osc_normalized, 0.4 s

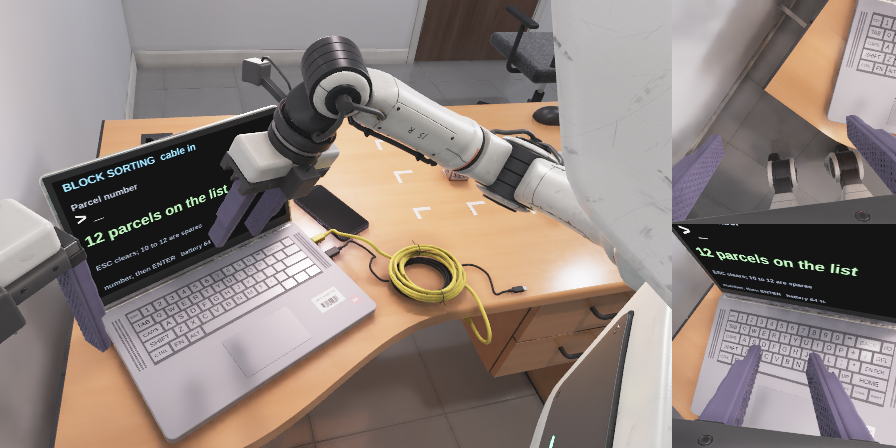R 522 -227 908, 39 16 -91, -24 -93 -27, 48. L 504 67 957, 0 0 -100, 0 -100 0, 128. Camera 220 118 1360, 31 -66 -69, -86 -51 10

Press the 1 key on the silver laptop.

[0.320, 0.373, -0.291, -0.022, 0.025, -0.009, 1.00, 0.000, 0.000, 0.000, 0.000, 0.000, 0.000, -1.00]
